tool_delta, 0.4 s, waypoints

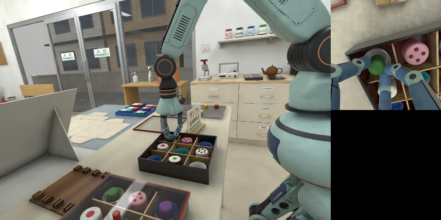R 4 268 582, 1 100 0, 38 -1 -92, 15, tips 0 -35 146, 5 2 148, -6 2 147. Base. Camera 320, -2 27 96, 100 7 0

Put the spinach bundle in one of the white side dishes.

R500500510500500500499t500508497i487494491m513494491 B500500500
